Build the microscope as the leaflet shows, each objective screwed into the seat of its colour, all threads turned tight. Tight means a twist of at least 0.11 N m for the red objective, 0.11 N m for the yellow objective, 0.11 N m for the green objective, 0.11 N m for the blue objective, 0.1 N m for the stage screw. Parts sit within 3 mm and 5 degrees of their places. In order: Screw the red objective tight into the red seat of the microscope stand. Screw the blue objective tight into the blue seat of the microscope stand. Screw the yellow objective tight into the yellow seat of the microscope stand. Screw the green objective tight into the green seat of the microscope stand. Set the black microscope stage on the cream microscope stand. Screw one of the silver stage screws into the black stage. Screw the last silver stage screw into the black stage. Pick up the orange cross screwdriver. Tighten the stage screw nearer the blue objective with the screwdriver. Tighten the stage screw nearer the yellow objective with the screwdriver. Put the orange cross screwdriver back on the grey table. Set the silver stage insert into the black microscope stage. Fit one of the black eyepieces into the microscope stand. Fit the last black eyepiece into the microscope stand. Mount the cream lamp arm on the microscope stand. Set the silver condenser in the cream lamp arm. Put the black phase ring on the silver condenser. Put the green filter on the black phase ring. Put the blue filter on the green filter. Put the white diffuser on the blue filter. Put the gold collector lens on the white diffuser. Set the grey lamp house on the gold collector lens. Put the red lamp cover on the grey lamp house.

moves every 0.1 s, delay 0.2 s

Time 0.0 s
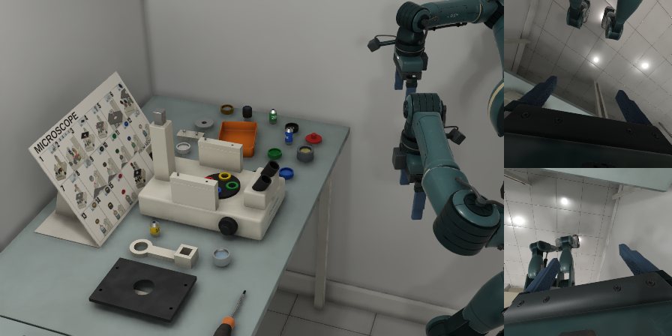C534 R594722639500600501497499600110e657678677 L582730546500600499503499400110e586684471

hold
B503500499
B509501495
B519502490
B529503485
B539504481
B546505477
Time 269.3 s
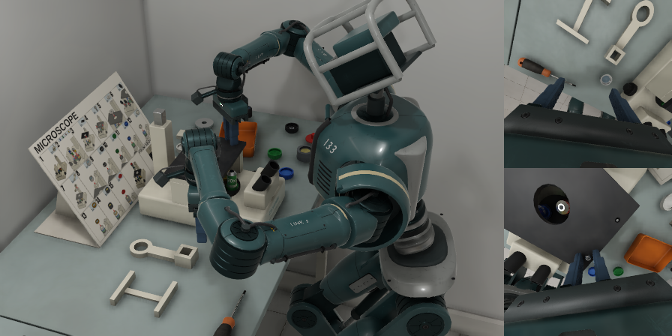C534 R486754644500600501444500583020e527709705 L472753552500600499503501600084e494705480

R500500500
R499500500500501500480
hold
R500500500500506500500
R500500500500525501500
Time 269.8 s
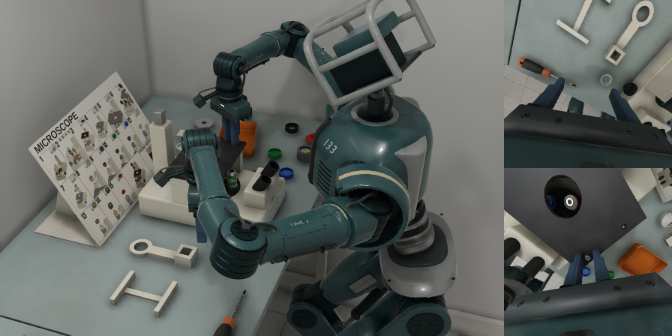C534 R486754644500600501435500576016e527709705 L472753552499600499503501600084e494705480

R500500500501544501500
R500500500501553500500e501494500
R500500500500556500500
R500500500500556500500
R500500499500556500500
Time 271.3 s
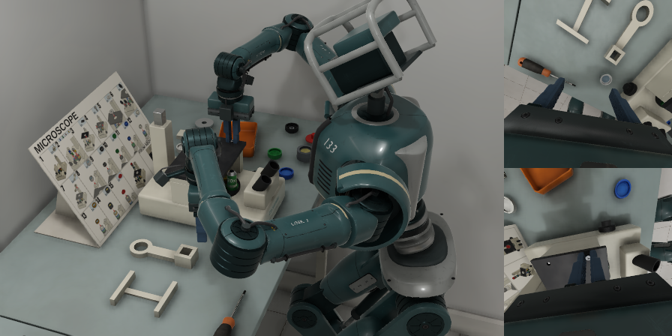C534 R486754644501600502592500460010e529704704 L472753553499600499503501600084e494705480

R497500498499556502500e501494498
R497500498500556502500
R497500498500555502500
R497500498500556501500
R497500499500556501500e501493498
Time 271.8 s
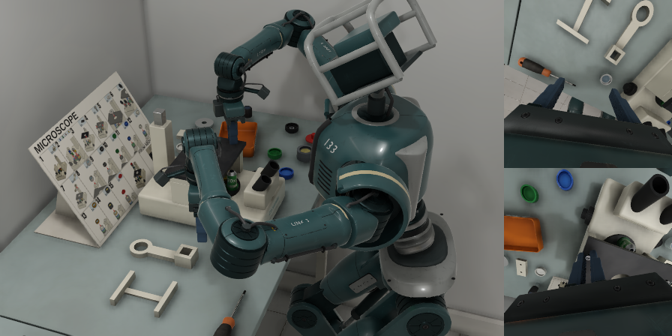C534 R486754644501600501514501401010e530701704 L472752552499600499503501600084e494705480

R497500499500557501500
R497500499500556501500
R497500499500556501500
R497500500501556501500e501492498
R497500500501556501500
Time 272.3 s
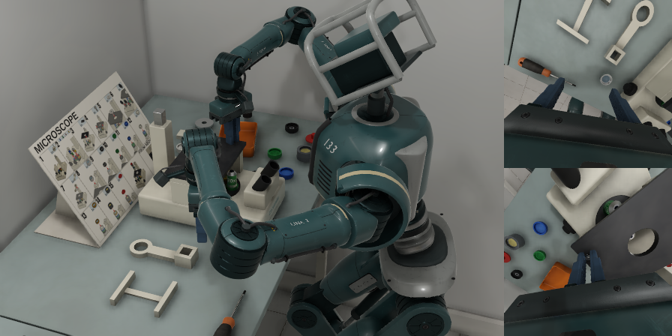C534 R486754644501600501423501436010e530698704 L472753552499600499503501600084e494705480

R498500500500555501500
R498500500500552501500
R498500500500533501500e501495498
R498500500500513501500
hold
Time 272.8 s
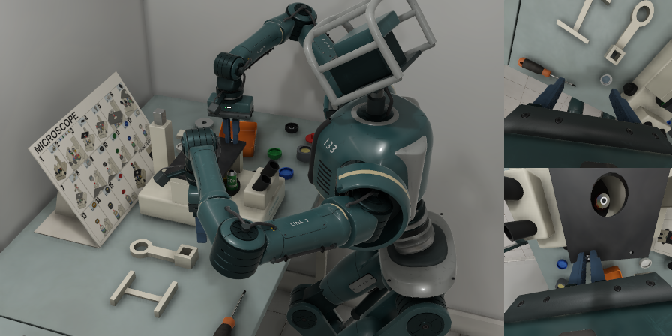C534 R486754644501600501404500527010e531695703 L472753552499600499503501600084e494705480

R499500500500500500500
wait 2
R499500500500498501510
R499500500500494501509
R499500500500477500500
R500500500500459499500
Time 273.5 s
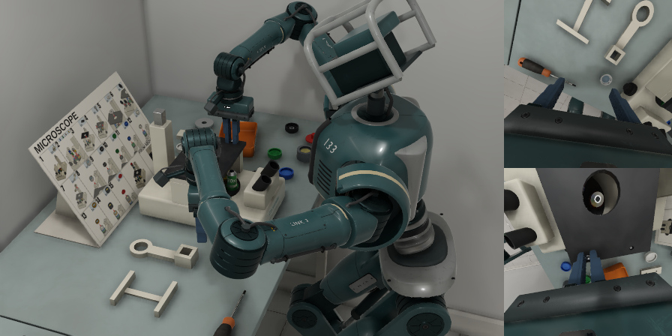C534 R486754644500600501405500532010e531694703 L472753552499600499503501600084e494705480

R500501500500450500500e499504501
R500500500500448500500
R500500500500447500500
R500500500500448500500
R500500501500448500500e499505501
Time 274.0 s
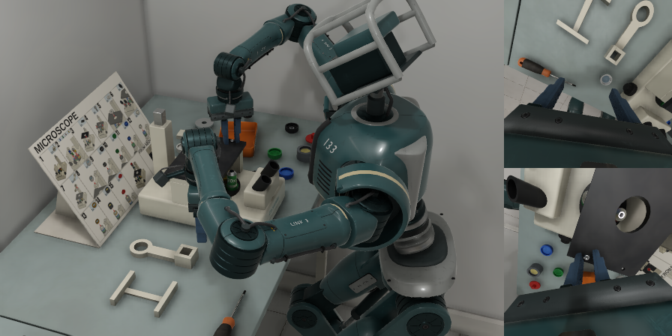C534 R486754644500600501407501464019e530696703 L472753552499600499503501600084e494705480

R500500500500448500500
R500500500500447500500
R500501500500448499500e499504501
R500501500500448499500
R501500500500448500500
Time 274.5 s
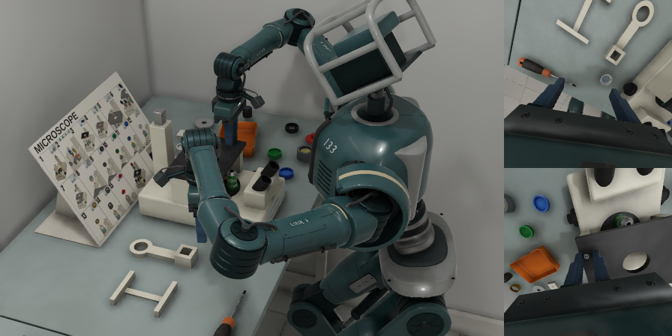C534 R486754644500600501476501403019e529700704 L472753552499600499503501600084e494705480

R501500500500447500500e500504502
R500500501500447500500
R500500500500447500500
R500501500500448499500
R500500500500448499500e499502500
